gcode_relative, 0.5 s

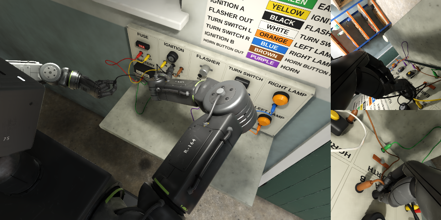R 621 17 221, 99 17 1, -5 31 -95, 2, tips 10 31 105, 20 45 106, 6 47 106, -9 36 47, -18 35 43. L 428 157 246, 87 -43 -24, 48 84 24, 7, tips 13 -29 105, 20 -48 105, 5 -48 105, -8 -36 47, -18 -35 43. Base. Camera 79 -265 868, 47 27 -84, 49 -87 -1

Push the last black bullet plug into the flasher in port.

T1 G91 G1 X-8.1 Y0.2 Z-0.8 A0.0 B0.0 C0.0 S3.9
T1 M100 (thumb) -2.0 -25.1 7.3
T1 M100 (index) 3.4 17.9 4.2
T1 M100 (middle) 1.1 16.5 3.7
T1 M100 (ring) 0.3 -1.4 5.2
T1 M100 (little) 0.6 -1.5 4.7
T2 G91 G1 X0.9 Y0.1 Z-0.4 A0.0 B0.0 C0.0 S0.0
